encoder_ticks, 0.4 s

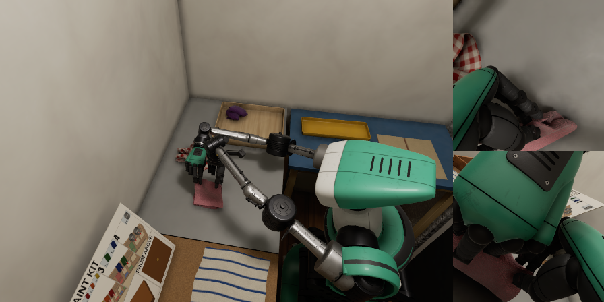R joints 94 25 -49 41 122 -88 -76, 678 -117 897, -1 51 -86, 0 86 51, 3, tips 18 32 125, 25 52 126, 6 49 126, -10 43 56, -22 42 51. L joints 119 -24 -84 20 95 -95 -45, 591 -117 897, 1 51 -86, -2 86 51, 3, tips 11 -30 125, 24 -47 125, 5 -49 124, -10 -43 56, -22 -42 51. Torso joints 114. Base. Camera 415 575 1861, 14 -67 -73, -98 -20 0
3115,2334,1487,2514,3433,1052,1179,3,18,32,125,25,52,126,6,49,126,-10,43,56,-22,42,51,3397,1780,1094,2272,3134,972,1539,3,11,-30,125,24,-47,125,5,-49,124,-10,-43,56,-22,-42,51,114,0,0,2048

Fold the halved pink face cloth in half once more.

3111,2342,1469,2511,3396,1046,1160,0,19,69,107,19,34,118,4,31,115,-10,43,56,-22,42,51,3366,1765,1111,2243,3139,1018,1523,0,19,-70,108,18,-32,117,5,-33,115,-11,-42,56,-21,-41,52,114,0,0,2048
